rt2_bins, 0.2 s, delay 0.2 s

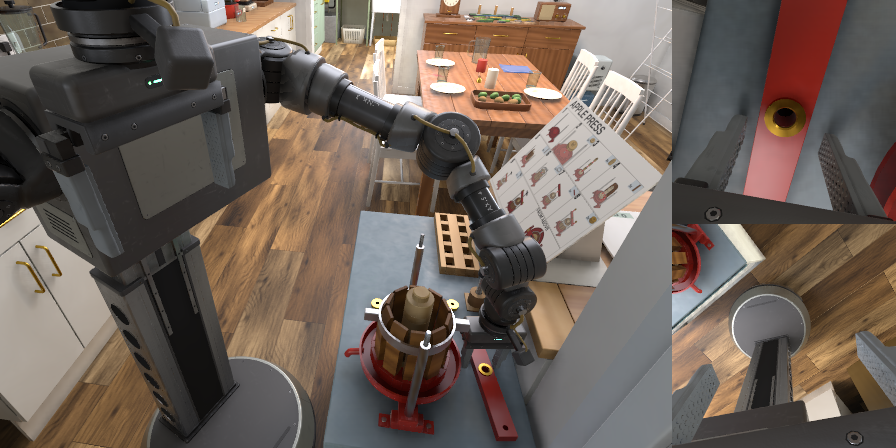R 341 -183 1316, 0 0 -100, 0 -100 0, 110. L 618 237 781, 0 -1 -100, -84 -54 0, 58. Base. Camera 607 -345 1502, -42 68 -60, 85 53 1

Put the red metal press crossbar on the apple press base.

0 128 128 128 128 128 128 0 128 128 128 128 128 128 120 128 128 128
